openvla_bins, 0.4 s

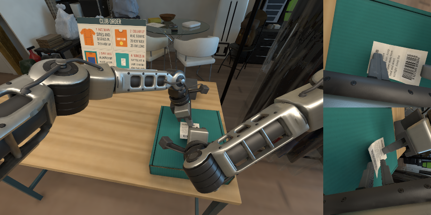R 103 103 480, 11 -9 99, 8 -99 -10, 16. L 114 62 568, 37 72 58, -14 67 -73, 0. Base. Head 0 42. Camera 1308, 0 -74 -67

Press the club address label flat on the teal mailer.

135 132 110 112 121 129 70 128 128 128 128 128 128 0 128 128 128 128 128
